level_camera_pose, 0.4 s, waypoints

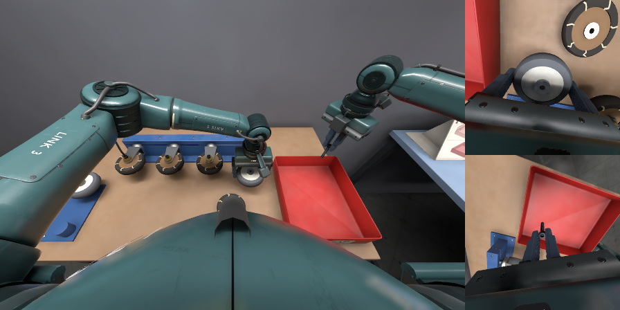R 303 347 333, 0 100 0, 50 0 -87, 12. L 63 470 306, 0 100 0, -100 0 -1, 99. Base. Head 0 50. Camera 549, 0 77 64, 100 0 0
R576587333500600500550500413012 L516617327500600500400500499099 B500500500 E500500

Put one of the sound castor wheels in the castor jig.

R576587333500600500550500413000 L516617330500600500400500499086 E501500
